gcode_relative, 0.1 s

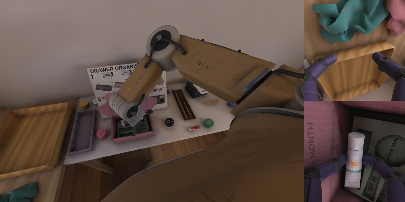R 389 -122 55, 40 -13 -91, -88 20 -42, 21, tips 0 -19 145, 0 19 145. L 327 442 161, 36 19 -91, 31 90 31, 59, tips 0 38 146, 0 -37 147. Base. Head -32 52. Camera 82 -37 614, 52 -33 -79, -53 -85 0

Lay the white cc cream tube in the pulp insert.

T1 G91 G1 X0.0 Y0.0 Z0.0 A0.0 B0.0 C0.0 S6.1
T2 G91 G1 X0.0 Y0.0 Z0.0 A0.0 B0.0 C0.0 S59.3
